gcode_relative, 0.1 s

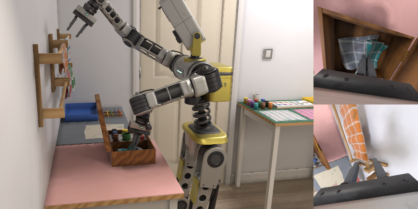R 594 -243 627, 61 6 -79, 79 -1 61, 42. L 313 -86 72, 28 -2 -96, 96 0 28, 3. Base. Camera 572 1535 716, -22 -94 -25, -98 22 2

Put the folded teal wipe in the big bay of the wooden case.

T2 G91 G1 X-3.1 Y-0.1 Z-4.5 A-0.1 B0.2 C0.0 S0.0
